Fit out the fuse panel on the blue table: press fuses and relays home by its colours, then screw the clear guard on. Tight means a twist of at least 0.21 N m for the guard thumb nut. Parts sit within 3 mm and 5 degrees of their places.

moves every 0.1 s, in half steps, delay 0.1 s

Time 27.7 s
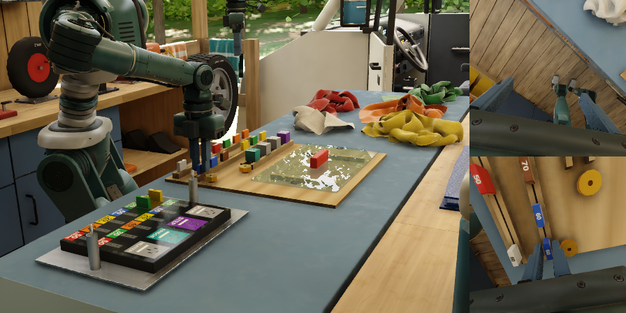C516 R476603569499600500588501452011e424524520 L501554730500600500495500400110e441482770

hold
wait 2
R500498500
R500496500
R500482498500504500500
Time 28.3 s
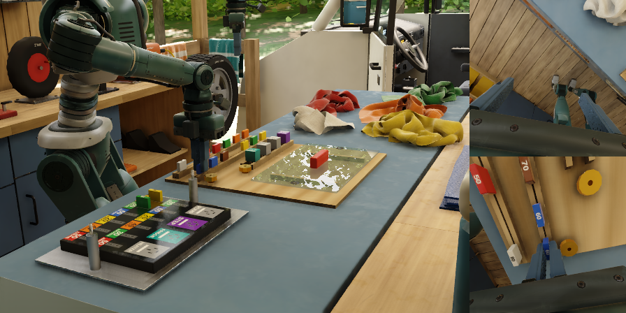C516 R476603569499600500588501452008e424524520 L502554730500600500495500400110e441482770

R497466494500508500500
R490460481500518500500
R482464467500528500500
R479470453500536500500
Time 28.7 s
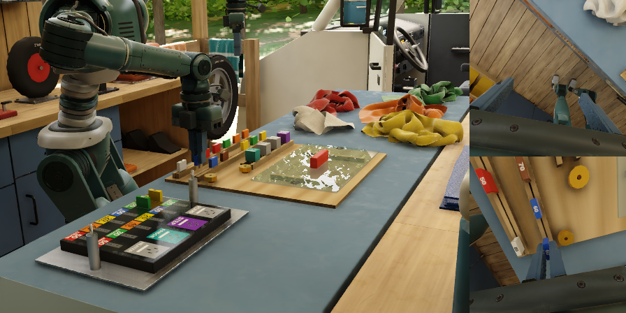C516 R475596566500600500583501444008e421523519 L502554730500600500495500400110e441482770

R474476448500538500500
R474480446500538500500
R471484444500538500500e437500499
R471488442500538500500e440504505
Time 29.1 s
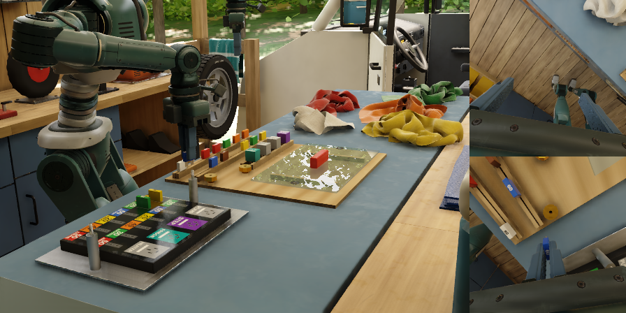C516 R470591555500600501565501424008e408521518 L501554730500600500495500400110e441482770

R471488442500538500500e442504507
R473490442500536500500e446504506 Le500500502
R473492442498536500500
R473494444500538500500
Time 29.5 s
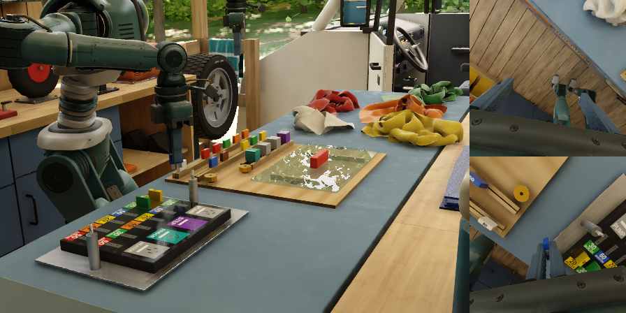C516 R465589543500600501542501409008e395522518 L502554730500600500495500400110e441483770

R471496442500538500500
R471496442500538500500
R471498442498536502500
R471500442498536502500
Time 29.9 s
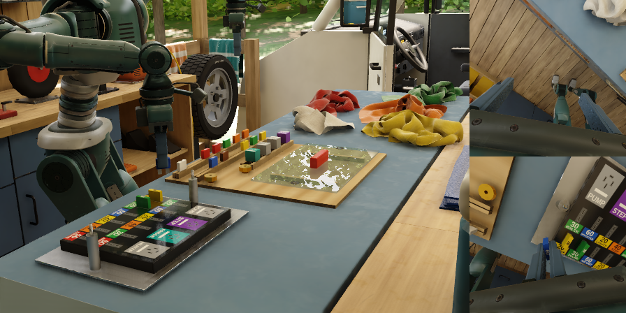C516 R459588531500600501515501401008e386522520 L501554730500600500495500400110e441483771

R471502442500538500500e470506512
R471504442500538498500e470508512
R473506444500538500500
R473510444498538500500
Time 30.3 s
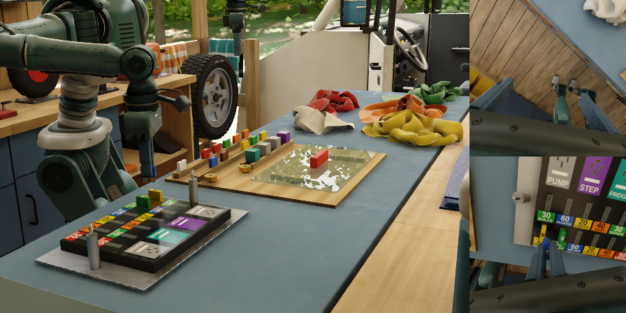C516 R453589519500600500488500401008e379523522 L501554730500600500495500400110e441483771

R474514446498536500500
R475522450500534500500
R478528455500534500500
R486530470500528500500e494506503
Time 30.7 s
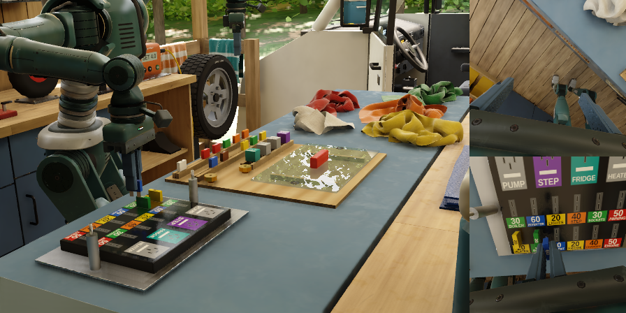C516 R448592508500600500463500407008e376523524 L501554730500600500495500400110e441483771

R493526485500520500500
R499514496
R500506500498502500500
R500500500
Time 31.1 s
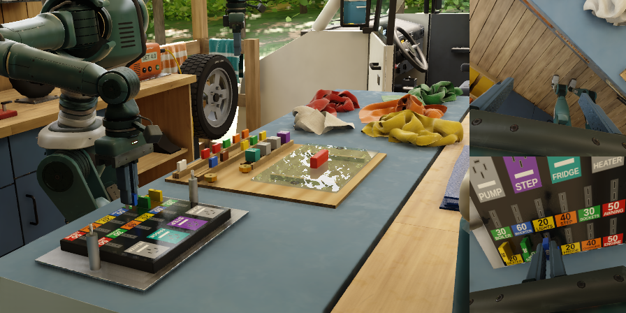C516 R447597504500600500452500412008e376523524 L502554730500600500495500400110e441483771

hold
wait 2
R500504500
R500510500502500500500
R500514500
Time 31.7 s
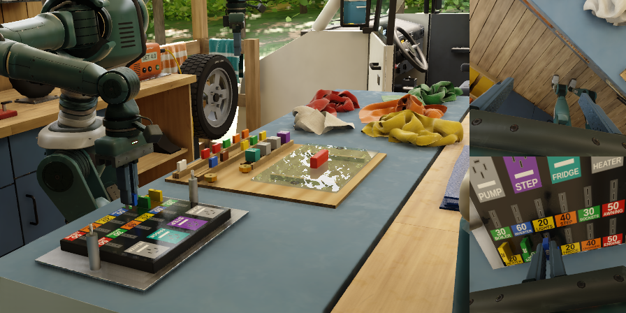C516 R447597504500600499452499412008e376523524 L501554730500600500495500400110e441483771

R500518498
R500524500
R500528500
R500534500
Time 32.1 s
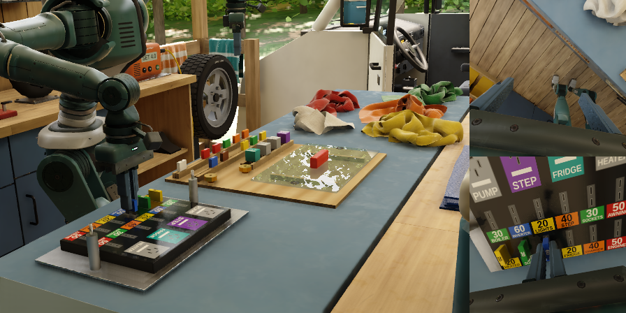C516 R447600504500600500452500412008e377523523 L501554730500600500495500400110e441483771

R500538498
R500534498
hold
hold
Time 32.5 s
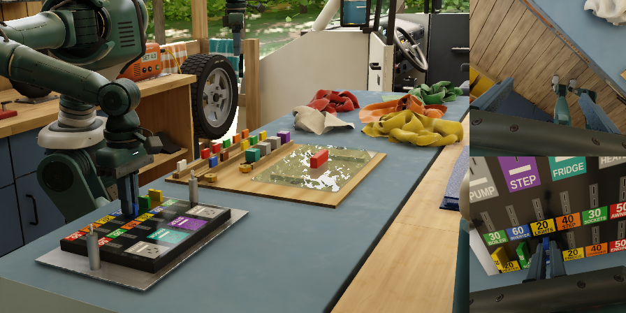C516 R447602504500600500452500412008e378523523 L501555731500600500495500400110e441483771

R500514498
R500500498
R500496500
hold
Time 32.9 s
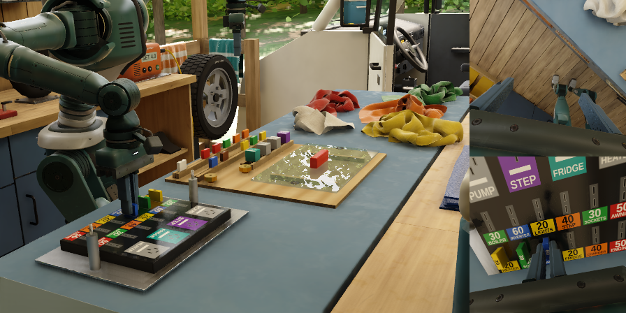C516 R447602504500600500452500412008e377523523 L502555730500600500495500400110e441483771

hold
hold
R500496500500500500517
hold
hold
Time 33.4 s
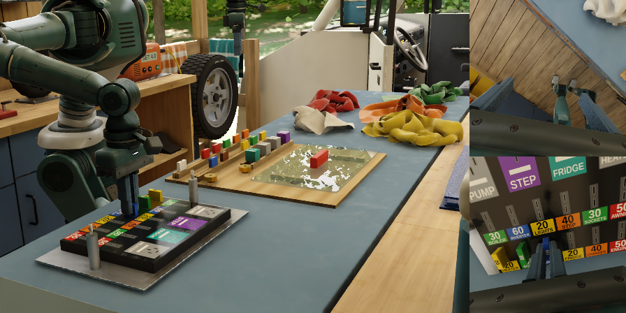C516 R447602504500600500452500412012e377523523 L502554730500600500495500400110e441483771

hold
R500498500e500506500
R500480500e494508503 Le497496496
R503462504500498500500
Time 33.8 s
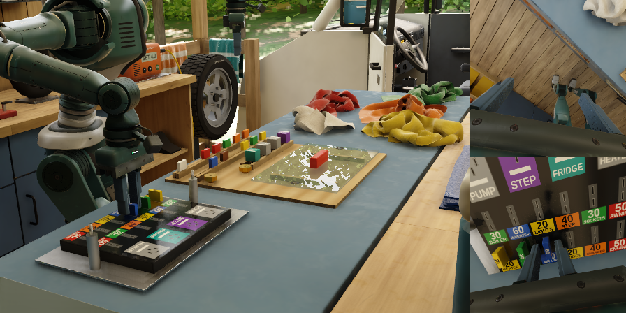C516 R447601504500600500452500412025e377523523 L501554730500600500495500400110e441483771

R513452526500486500500
R526452552500474500500
R540460576500466500500
R547472591500462502500e534504488
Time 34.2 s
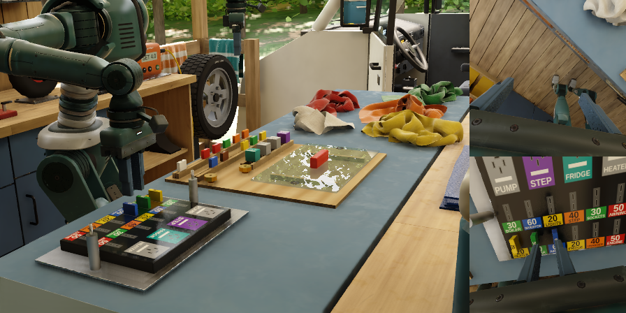C516 R449592510500600500460500408025e376523524 L501554730500600500495500400110e441482770

R550482597500462502500
R552486596500462500500
R553490598500462500500
R553492598500462500500
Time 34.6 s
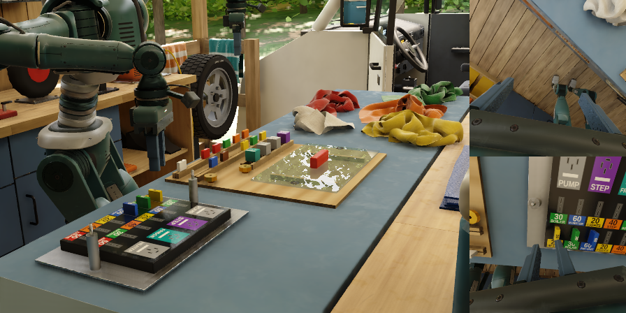C516 R459587529500600500486500401025e385523521 L502554730500600500495500400110e441482770

R551494598502462500500
R551496598502462500500
R553498598502460500500
R553500598500462500500
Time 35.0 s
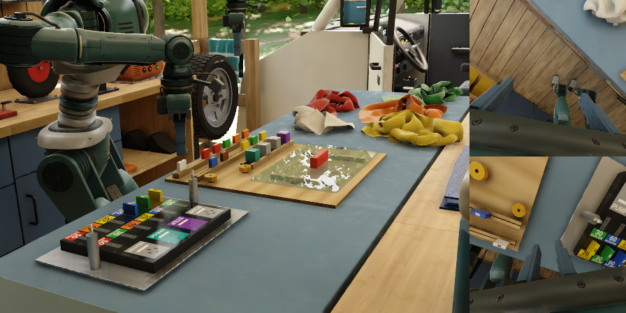C516 R469586550500600500514500401025e402521518 L501554730500600500495500400110e441482770

R553500598500462500500
R553502598500462500500
R553504598502462500500e611494528 Le500500498
R553506598502462498500
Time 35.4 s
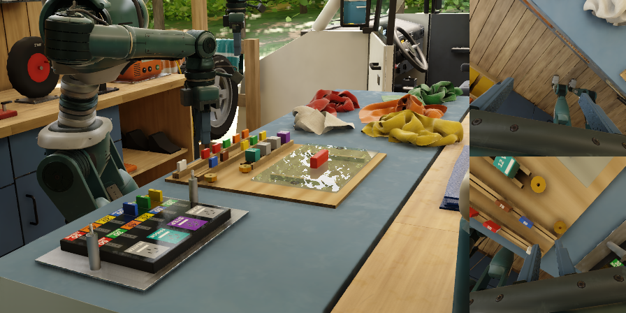C516 R480586571499600500541500409025e426521520 L501554730500600500495500400110e441482770

R552508596502462498500
R551512598500462500500
R551514598500462500500
R550516597502462500500
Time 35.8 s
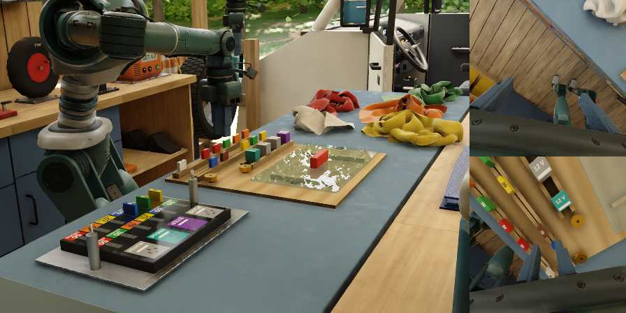C516 R490588592499600500565500424025e448521530 L501554730500600500495500400110e441482770

R547524591502462500500e580508573
R544530583502466500500e568510569
R532534561500472498500
R519534537500480498500
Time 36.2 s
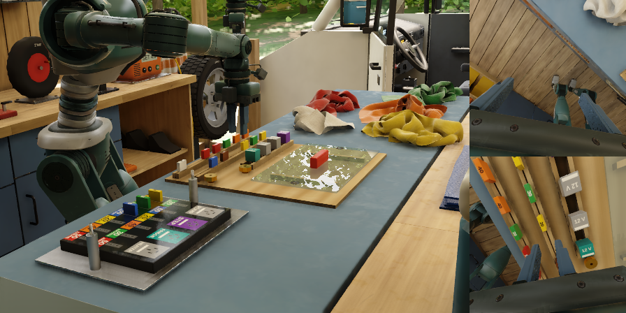C516 R500593611499600500583501444025e466523545 L501554730500600500495500400110e441482770

R509522515
R503508504502498500500
hold
hold
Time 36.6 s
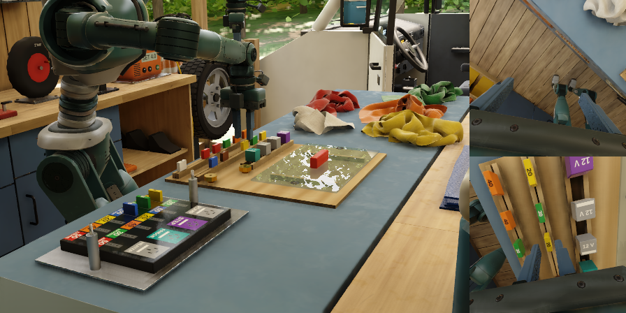C516 R502597616500600500588501452025e469525550 L501554730500600500495500400110e441482770

hold
hold
R502510500
R502520500
R502528500
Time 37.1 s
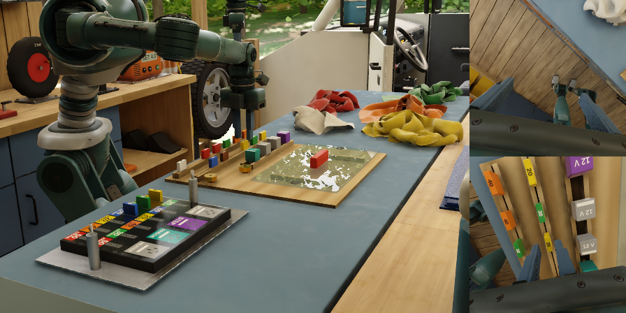C516 R502598616500600501587501452025e469526550 L501554730500600500495500400110e441482770

R502526500
R500518500500498498500
hold
R500502500500500500500
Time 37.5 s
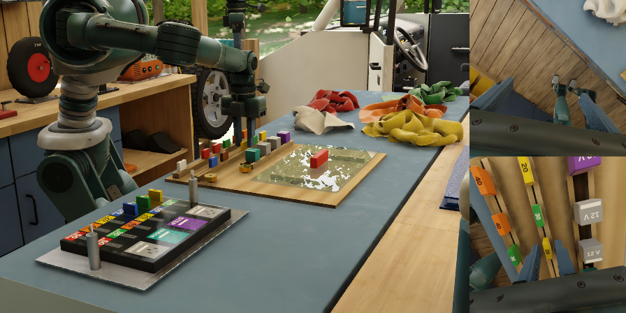C516 R503603616500600501588500452025e469528551 L502554730500600500495500400110e441482770

hold
R500500500500500500475
hold
hold
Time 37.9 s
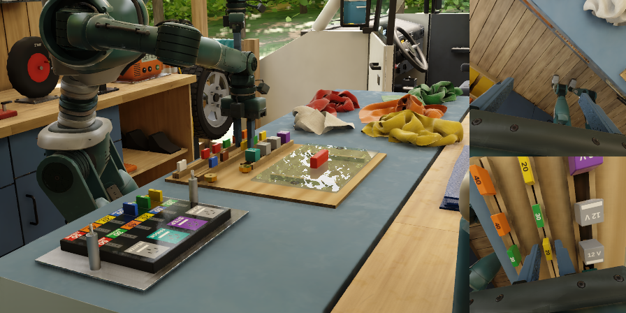C516 R503603616500600501588500452022e469528551 L502554730500600500495500400110e441482770

hold
hold
hold
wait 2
R499486496500502500500
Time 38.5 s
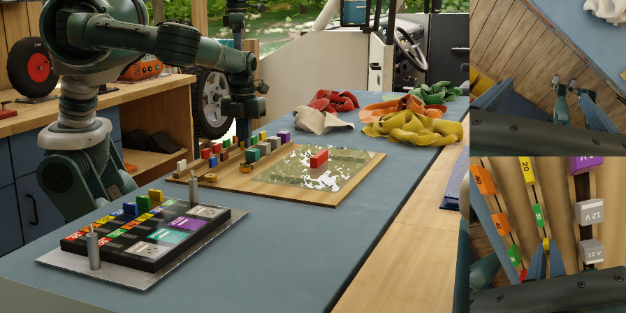C516 R502603616500600501588500452008e469528550 L501554730500600500495500400110e441482770

R497466492500506500500
R485452472500514500500
R469450443500526500500
R456458417500534500500
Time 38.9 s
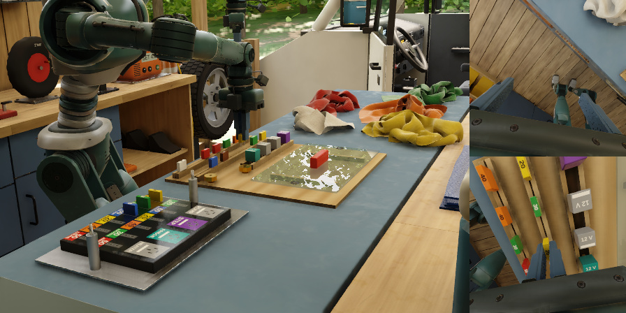C516 R501596612500600501584500446008e467526547 L502554730500600500495500400110e441482770

R450466403500536502500
R445474398498536502500e409482427
R445480398498536502500e400486433
R445484398500538500500e392494441
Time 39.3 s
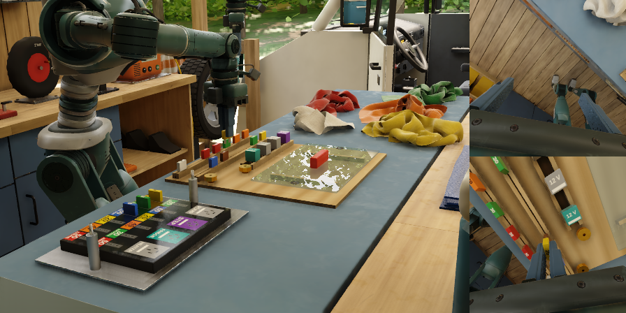C516 R490589592500600501567500426008e451522532 L502554730500600500495500400110e441482770

R446486396500538500500e385500450
R446488396498536500500e383500458
R444490396498536502500
R444492396500538502500
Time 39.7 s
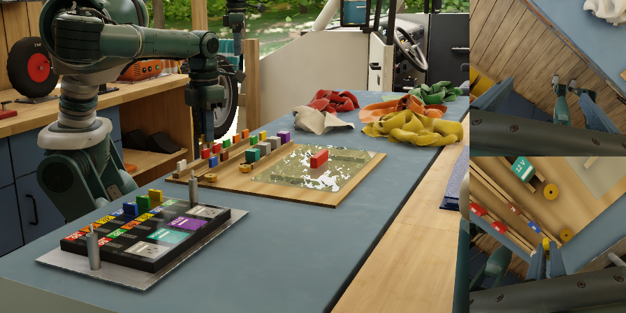C516 R479586570500600500545500411008e427521520 L501554730500600500495500400110e441482770

R444494396500538500500
R444496396500538500500
R447498398498536502500
R447500398498536502500e409508515
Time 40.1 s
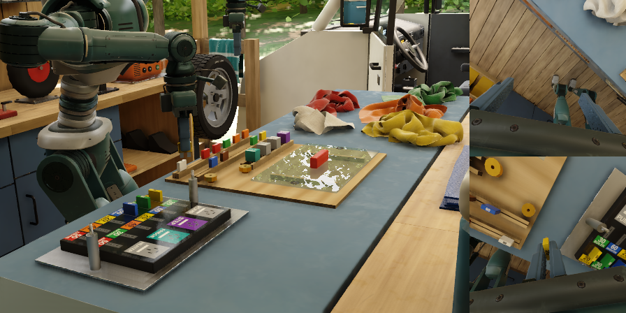C516 R468585548500600501519501402008e402521518 L501554730500600500495500400110e441482770

R447502398500536500500e414512518
R444504396500538500500e424510520
R444506396500538500500e435502520
R447510398498538500500e449506520
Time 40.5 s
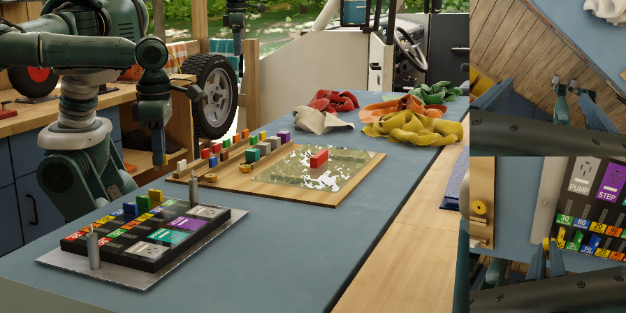C516 R457585526500600501492501400008e384523521 L501554730500600500495500400110e441482770

R447514398498536500500
R449522402500536500500
R450532405500536500500
R460538424498532500500
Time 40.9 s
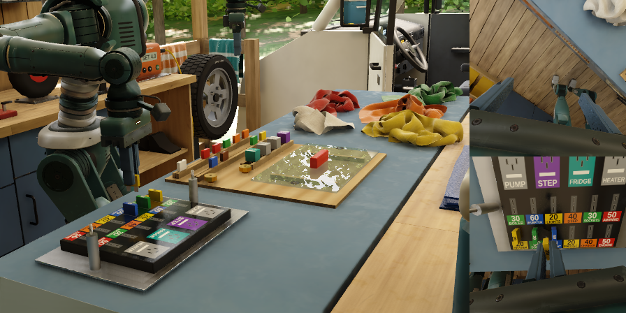C516 R447589505500600501466501406008e375524524 L501554730500600500495500400110e441481770

R475542452498524500500e500506500
R487534476498514500500
hold
hold
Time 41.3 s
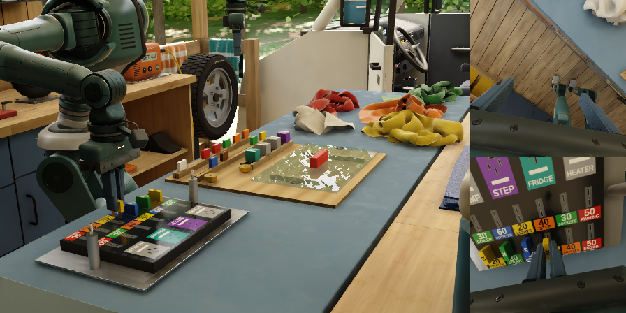C516 R442597495500600500452500412008e374524524 L501554730500600500495500400110e441482770

R500500502500500500500
hold
R500504500
R500508500
R500512502500500502500
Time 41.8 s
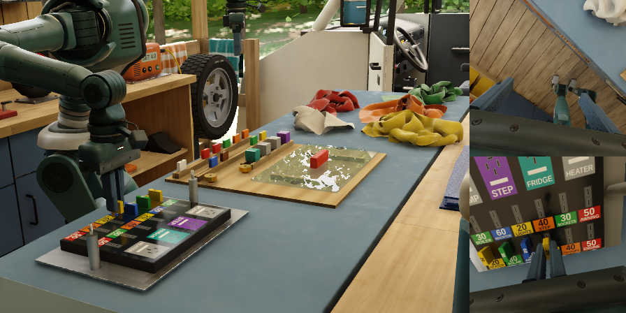C516 R442597496500600500452500412008e374524524 L501554730500600500495500400110e441482770

R500516502
R500520500
R500528500
R500538500
